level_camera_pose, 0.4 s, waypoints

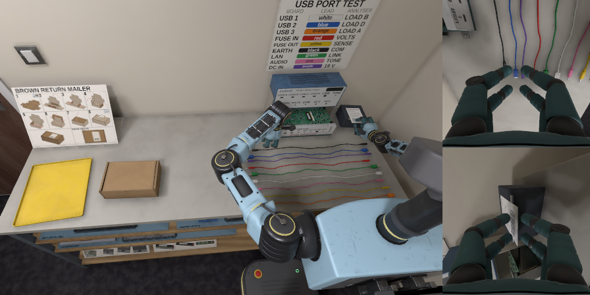R 767 920 864, 1 38 93, -1 93 -38, 15, tips 18 -17 130, 19 15 129, -19 15 129, -19 -14 129. L 238 850 668, 0 99 12, 4 12 -99, 12, tips 19 14 131, 19 -14 131, -19 -14 131, -19 14 131. Base. Camera 1849, 2 80 60, 100 -3 0
R692730466501538593499593462015t500500500i500500500m500500500r500500500 L560712417500599512504512401012t500500500i500500500m500500500r500500500 B500500500

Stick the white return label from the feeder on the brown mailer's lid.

R692730467501538593499593462022t500497501i500505502m500504502r500495502
